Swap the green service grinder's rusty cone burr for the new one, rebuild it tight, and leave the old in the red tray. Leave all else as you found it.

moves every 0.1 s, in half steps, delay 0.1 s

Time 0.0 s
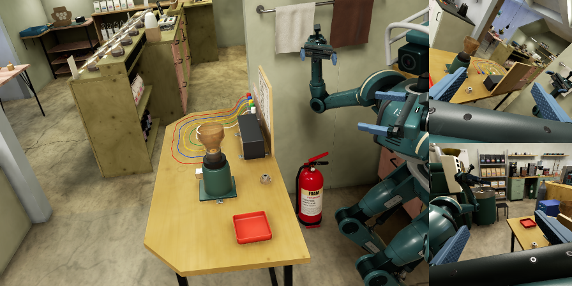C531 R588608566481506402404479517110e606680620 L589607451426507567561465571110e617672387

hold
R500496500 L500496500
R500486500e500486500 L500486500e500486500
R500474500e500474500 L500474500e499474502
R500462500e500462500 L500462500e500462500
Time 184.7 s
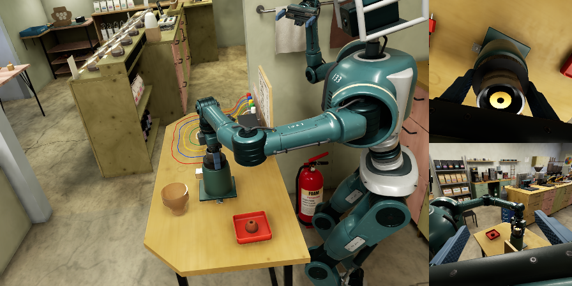C531 R564571578448506415416479550110e600642623 L478669500500600500524500403083e507614430

hold
hold
hold
hold
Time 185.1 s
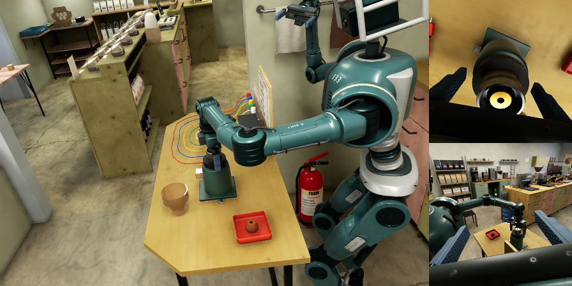C531 R564571578448506415416479550110e600642623 L478669500500600500519500402110e507614430

L500496500
L500480500
L500460500
L500438500
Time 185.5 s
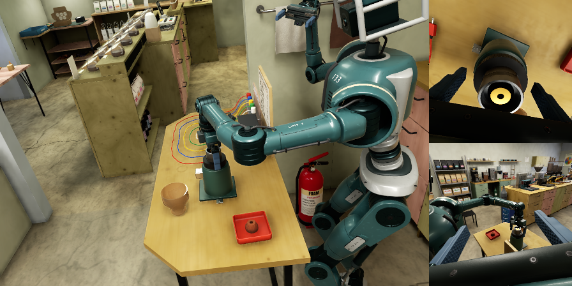C531 R563571578448506415416479550110e600642623 L478665500500600500519500402110e507612430

L498426499500496500500
L485434490501476504500
L469454477502450508500
L451478466505424509500
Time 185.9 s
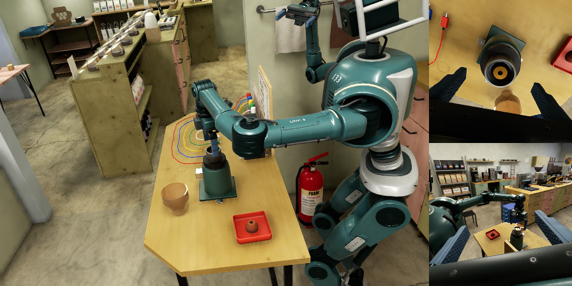C531 R564571578448506415416479550110e600642623 L476652498498600500531501405110e508607430

L441498458508404512500
L441510458512396513500
L446516461514394513500
L449520464518394512500
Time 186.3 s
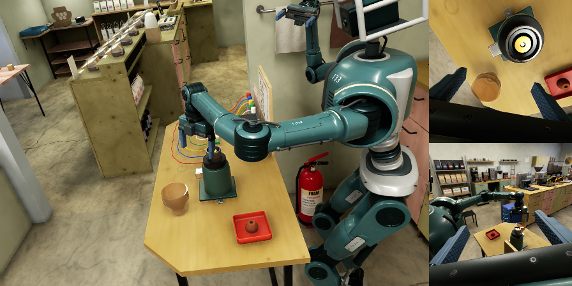C531 R564571578448506415416479550110e600642623 L463652489487599503590513458110e509607424

L451522466520394513500e508510475
L451524466524394512500e508510475
L454528469526396512500e509512479
L456532468530398510500e507518479
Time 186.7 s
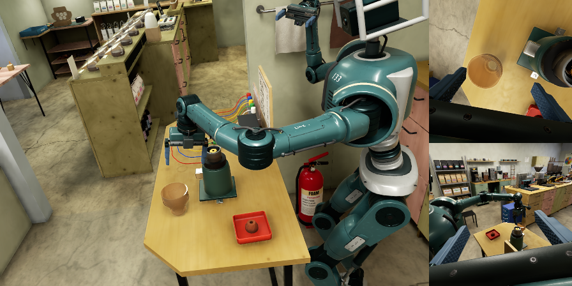C531 R564571578448506415416479550110e600642623 L453657482477597505594521528110e511609420

L456538468532400510500
L456548468536400509500
L459556472536406509500
L472552481527428507500
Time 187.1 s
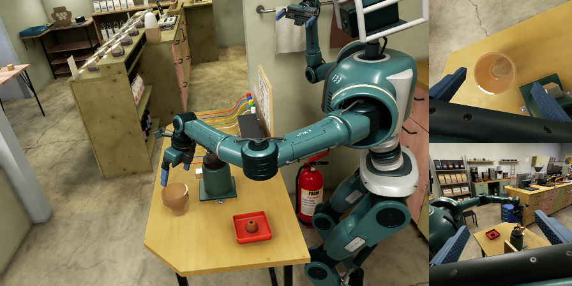C531 R564571578448506415416479550110e600642623 L443668475465593507539508592110e513616415

L485542492519454503500
L495524497511478501500
L499508498502492501500
hold
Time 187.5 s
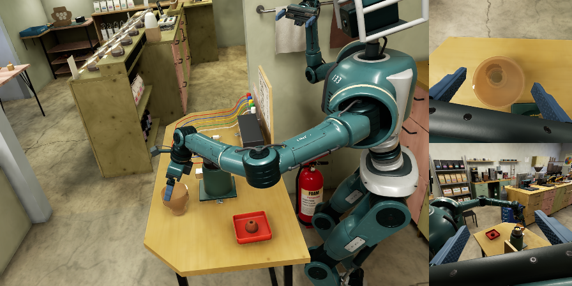C531 R563571578448506415416479550110e600642623 L441674474462592507517500598110e513619415

hold
L501512502e501494502
L501524502500502500500
L502538501
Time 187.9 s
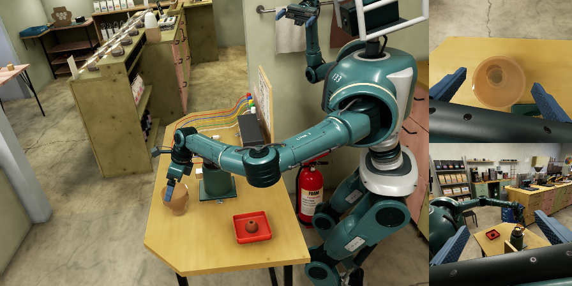C531 R563570578448506415416479550110e600642623 L441675474461592507518500598110e513619415

L502546499
L500538500
L500526500
L500514500
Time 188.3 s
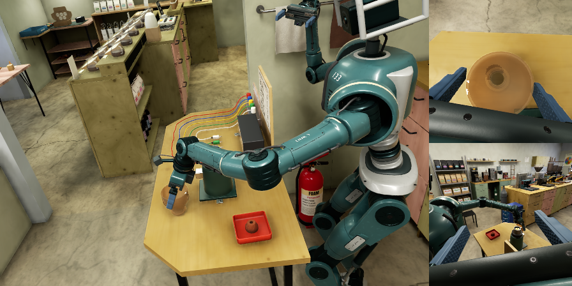C531 R563571578448506415416479550110e601642622 L441683474462592507518500598110e513622416

hold
L500500500
hold
L500500500500500500479
hold
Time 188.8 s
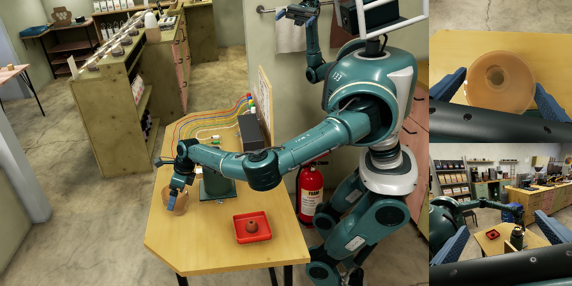C531 R563571578448506415416479550110e601642622 L441685474462592507518500598110e513623416

hold
hold
L500496500
L500482500
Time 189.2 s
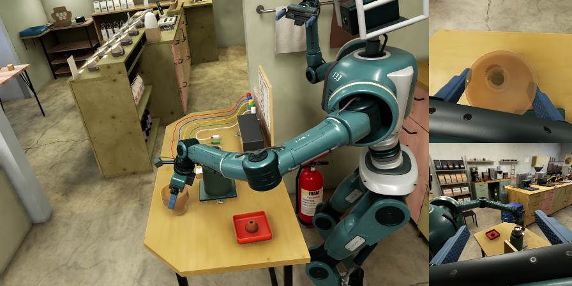C531 R563571578448506415416479550110e601642622 L441685474462592507518500598093e513623416

L501460502500502500500
L506434507500504500500
L513412511500506500500
L524396518500510500500
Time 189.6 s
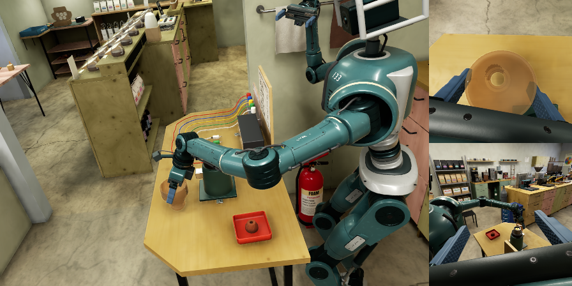C531 R563571578448506415416479550110e601642622 L442674475462592508520500598093e513618414

L537394527499512498500
L547398535499514498500
L555402541500516500500
L563410547500516500500
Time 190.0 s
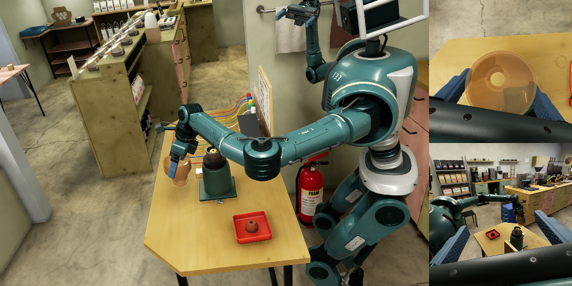C531 R563571578448506415416479550110e601642622 L451652481463592511529500596093e514610413

L571420553500514500500e495460514
L576432558500514500500
L580446559501514498500
L573472553501510498500
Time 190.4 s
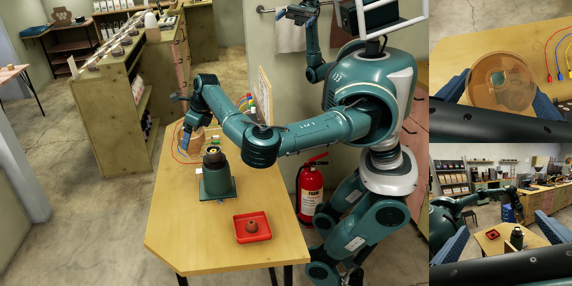C531 R563571578448506415416479550110e600642622 L464636491464592515539501592093e513604415

L559498542500506500500
L537522527500504500500
L516532514500504500500
L505522505
